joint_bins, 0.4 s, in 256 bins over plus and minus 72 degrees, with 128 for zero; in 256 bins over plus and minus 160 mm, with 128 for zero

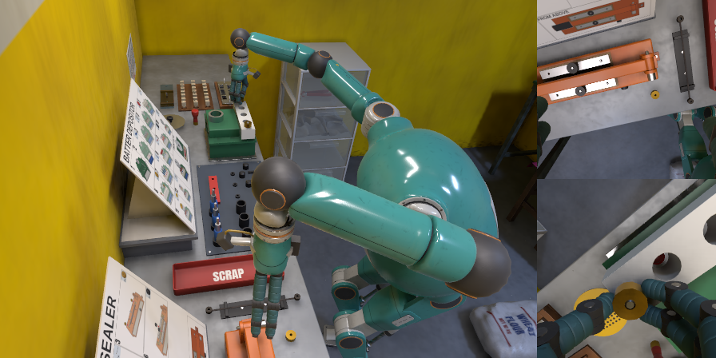R joints 112 83 -73 57 97 -101 -70, 572 -515 140, -1 -1 -100, 33 95 -1, 18, tips 0 -16 146, 12 20 146, -12 17 145. L joints 40 132 1 87 -50 104 -81, 394 463 301, 0 0 -100, 0 -100 0, 126, tips 0 75 145, 12 -74 147, -12 -74 147. Torso joints 378. Base. Camera 397 858 862, 2 -78 -63, -99 -8 7

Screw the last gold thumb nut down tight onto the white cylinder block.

129 128 125 129 129 129 218 5 128 128 128 128 127 128 128 128 128 127 128 128 128 128 128 128 255 128 128 128 128 128 128 128 128 128 128 128 128 128
